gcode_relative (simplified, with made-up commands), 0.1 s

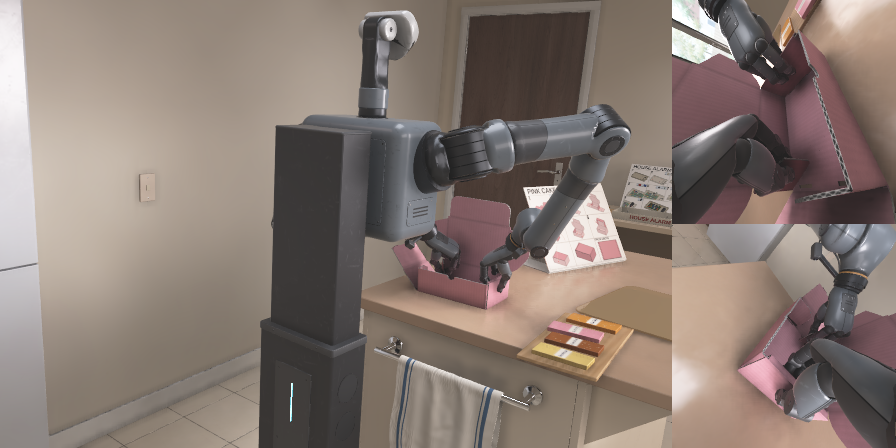R 496 -125 49, 25 -7 -97, -1 100 -7, 4, tips 16 40 121, 25 60 123, 6 61 123, -13 42 58. L 526 60 45, 38 21 -90, -48 88 0, 0, tips 17 -37 123, 24 -52 125, 6 -50 124, -14 -43 56. Base. Camera -1009 -811 557, 74 63 -22, 65 -75 5

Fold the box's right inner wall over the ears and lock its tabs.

T1 G91 G1 X0.0 Y0.0 Z0.0 A0.8 B0.4 C0.2 S0.0
